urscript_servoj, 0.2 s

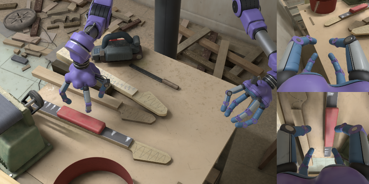R joints 51 18 64 69 -148 128, 711 -460 141, 3 -7 -100, 20 -98 8, 110, tips 0 -65 179, 65 0 179, 0 65 179, -65 0 179. L joints 57 5 33 85 -86 82, 864 115 126, 36 -77 -52, -48 -63 61, 66, tips 0 43 179, 42 0 179, 0 -43 179, -43 0 179. Camera 1640 -306 1185, -67 5 -74, 10 99 -2
servoj([0.8824, 0.3203, 1.1124, 1.2026, -2.5849, 2.2366]) # right
rq_move(111) # right
set_thumb([0.000, -0.065, 0.179]) # right
set_index([0.065, 0.000, 0.179]) # right
set_middle([0.000, 0.065, 0.179]) # right
set_ring([-0.065, 0.000, 0.179]) # right
servoj([0.9996, 0.0889, 0.5791, 1.4798, -1.5059, 1.4272]) # left
rq_move(169) # left
set_thumb([0.000, 0.043, 0.179]) # left
set_index([0.042, 0.000, 0.179]) # left
set_middle([0.000, -0.043, 0.179]) # left
set_ring([-0.043, 0.000, 0.179]) # left

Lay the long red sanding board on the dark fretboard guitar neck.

servoj([0.8719, 0.3271, 1.1628, 1.3343, -2.7239, 2.3642]) # right
rq_move(110) # right
set_index([0.065, 0.001, 0.179]) # right
servoj([0.9984, 0.0885, 0.5815, 1.4779, -1.5051, 1.4284]) # left
rq_move(168) # left
set_index([0.043, 0.000, 0.179]) # left
